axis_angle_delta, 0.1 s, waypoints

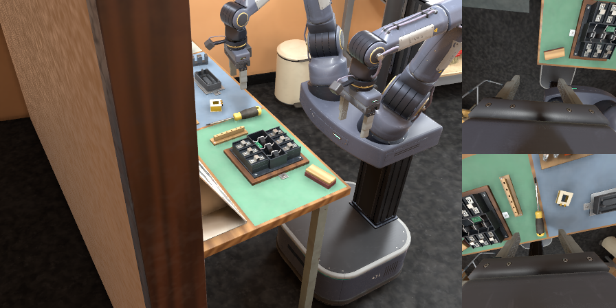R 435 -168 1025, -6 1 -100, -14 -99 0, 80. L 340 288 1103, 0 0 -100, 0 -100 0, 80. Base. Camera 1146 1092 1915, -36 -67 -64, -88 48 0

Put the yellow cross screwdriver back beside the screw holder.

done
